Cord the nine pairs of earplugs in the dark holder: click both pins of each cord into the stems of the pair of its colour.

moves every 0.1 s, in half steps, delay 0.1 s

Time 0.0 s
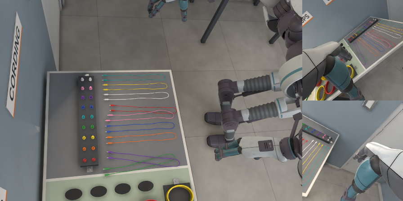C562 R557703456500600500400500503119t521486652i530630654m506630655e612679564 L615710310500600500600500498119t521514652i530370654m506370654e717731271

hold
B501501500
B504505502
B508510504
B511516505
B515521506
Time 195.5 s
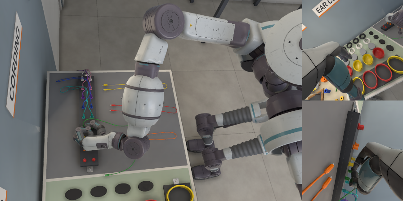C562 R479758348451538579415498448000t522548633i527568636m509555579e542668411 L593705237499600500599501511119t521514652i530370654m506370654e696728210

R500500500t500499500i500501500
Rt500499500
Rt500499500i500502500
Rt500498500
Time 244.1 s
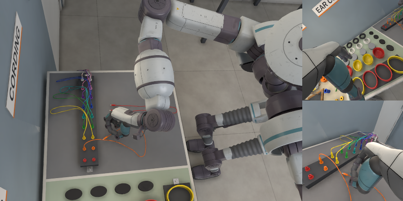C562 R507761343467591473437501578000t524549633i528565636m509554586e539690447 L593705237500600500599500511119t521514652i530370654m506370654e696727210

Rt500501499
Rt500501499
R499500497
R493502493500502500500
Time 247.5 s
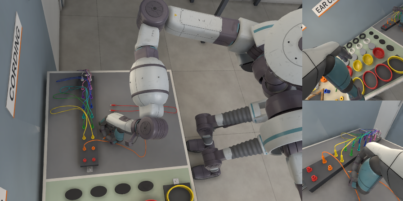C562 R502763340467591475440500580000t524547633i528567636m509554585e538693442 L592705237500600500599500511119t521514652i530370654m506370654e696727210

R497434498508488491500m500500496
R492420497516480484500
R487406494523472477500m500501498
R482394491529464471500
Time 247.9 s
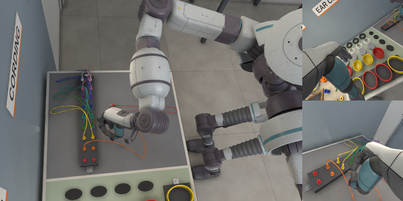C562 R501748340479596481431499572000t524547633i527568636m509554581e539681443 L592705237500600500599500511119t521514652i530370654m506370654e696727210

R482384488536456468500
R481378485543452468500
R481376482548448472500
R482376481552448477500
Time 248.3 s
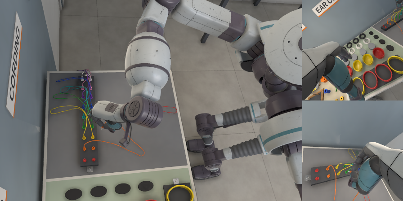C562 R498724338503600507411500545000t524547633i527568636m509555581e542663435 L592705237500600500599500511119t521514652i530370654m506370654e696727210

R483378479553448482500t501505498i501494497m500501499
R484378477555448486500t501506498m500501498
R482380476556450492500t501507497i502493496
R482382473554450498500i502492496
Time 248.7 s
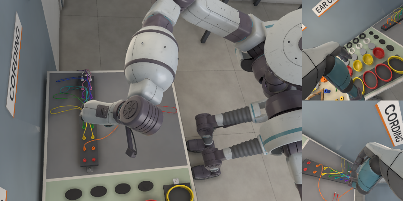C562 R495698335504588546400500510000t524547633i527568636m509556579e549646419 L592705237500600500599500511119t521514652i530370654m506370654e696727210

R481384471554450502500t501508496i502491495
R478386471553450507500
R466392475553452511500
R451404484550452515500
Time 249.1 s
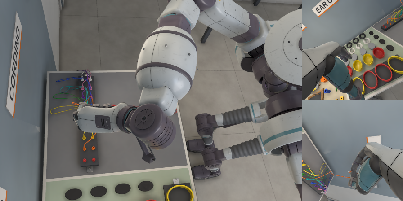C562 R489673330480564574403500475000t524547633i528568636m509556579e558632406 L593705237500600500599500511119t521514652i530370654m506370654e696727210

R424440502542458516500
R404482517533464515500e488510525
R410544526523474513500e462546535
R431594524513484509500e457558532
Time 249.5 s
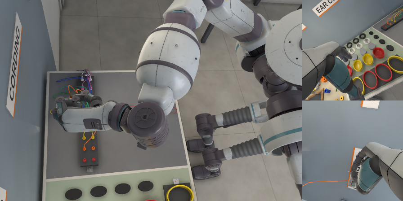C562 R471666332456542580413500452000t524547633i528568636m509556579e557633408 L593705237499600500599501511119t521514652i530370654m506370654e696727210

R458626515507492504500e462560520
R480628508503494502500t501507497i501493496e468554512
R495632504t500504498i500495497m500500499e471556504
R501630503m499500500e472558498
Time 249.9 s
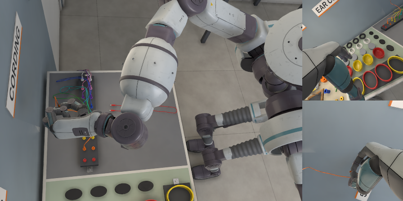C562 R465691335452538579415500448000t524547633i528568636m509556579e550644411 L593705237500600500599500511119t521514652i530370654m506370654e696727210

R506632502
R513628499m500500501
R526626493t501505498i501494497
R539620488t501506497i501493496m501500500
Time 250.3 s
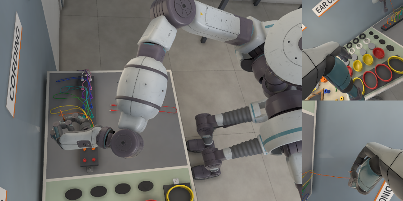C562 R468719334451538579415500448000t524547633i527568636m509556579e546656409 L592705237500600500599500511119t521514652i530370654m506370654e696727210

R557606483t501507497
R571592477t501508496i501492495e487556479
R572576479i502492495e483572486
R564570480e482584491
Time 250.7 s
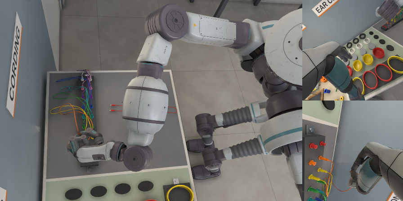C562 R481738330451538579415500447000t524547633i527568636m509556579e543668405 L593705237500600500599500511119t521514652i530370654m506370654e696727210

R549562485e484584494
R535556487e489574495
R522546493t501506497i501494496m500500499e493556496
R513536494t500504498i500496497e495550497
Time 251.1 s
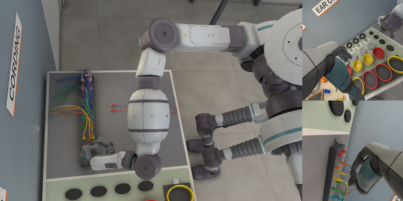C562 R489750328452538579415500448000t524547633i528568636m509556579e540683404 L592705237500600500599500511119t521514652i530370654m506370654e696727210

R506520499m500500501e497530501
Re499512502
Rt501504498i501495497
Ri501495498
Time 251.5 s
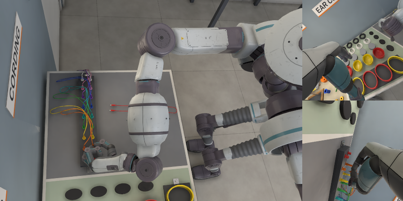C562 R490753327452538579415500448000t524547633i527568636m509556580e540687404 L593705237500600500599500511119t521514652i530370654m506370654e696727210

hold
R501506498493500503500m500500501
R504512498488500507500e500498500
R504512498489500505500e500496500
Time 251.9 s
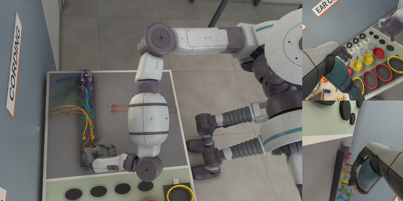C562 R490754327451540577415496448000t524547633i527568636m509556580e540688404 L592705237500600500599500511119t521514652i530370654m506370654e696727210

R501508498
hold
Ri501495497
Rt501505498m500500499
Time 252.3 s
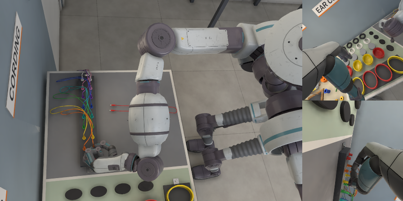C562 R490755327450541576415494448000t524547633i527568636m509556581e540687404 L593705237500600500599500511119t521514652i530370654m506370654e696727210

Rt501506497i501494496
Rt502509496i502491495
Rt503516491i504484490m500499501
R500504500t505525484i506476482
